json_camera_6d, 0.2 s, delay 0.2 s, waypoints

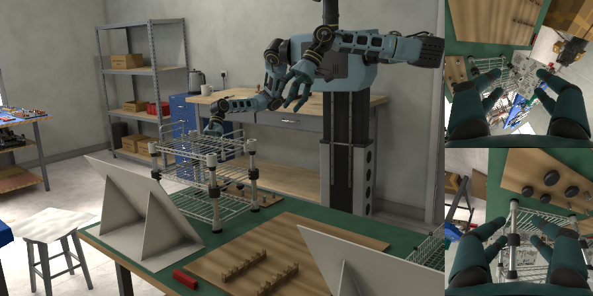R -56 21 1762, -19 91 -37, 93 4 -37, 39, tips 19 -28 131, 19 28 131, -19 28 131, -19 -28 131. L 198 -141 1258, -49 87 -4, -44 -29 -85, 54, tips 18 35 131, 19 -35 131, -19 -35 131, -19 35 131. Base. Camera 627, -7 -96 -26
{"right": {"position": [-0.056, 0.021, 1.762], "rotation": [0.326, 0.415, 0.850, 0.926, 0.040, -0.375], "gripper": 0.039, "thumb": [0.019, -0.028, 0.131], "index": [0.019, 0.028, 0.131], "middle": [-0.019, 0.028, 0.131], "ring": [-0.019, -0.028, 0.131]}, "left": {"position": [0.198, -0.141, 1.258], "rotation": [0.752, 0.403, -0.521, -0.435, -0.290, -0.852], "gripper": 0.054, "thumb": [0.018, 0.035, 0.131], "index": [0.019, -0.035, 0.131], "middle": [-0.019, -0.035, 0.131], "ring": [-0.019, 0.035, 0.131]}, "base": [0.000, 0.000, 0.000]}

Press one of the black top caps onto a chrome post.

{"right": {"position": [-0.050, 0.064, 1.747], "rotation": [0.353, 0.417, 0.838, 0.912, 0.047, -0.408], "gripper": 0.039, "thumb": [0.019, -0.028, 0.131], "index": [0.019, 0.028, 0.131], "middle": [-0.019, 0.028, 0.131], "ring": [-0.019, -0.027, 0.131]}, "left": {"position": [0.199, -0.140, 1.257], "rotation": [0.750, 0.406, -0.521, -0.436, -0.289, -0.852], "gripper": 0.054, "thumb": [0.018, 0.035, 0.131], "index": [0.019, -0.035, 0.131], "middle": [-0.019, -0.036, 0.131], "ring": [-0.019, 0.035, 0.132]}, "base": [0.000, 0.000, 0.000]}
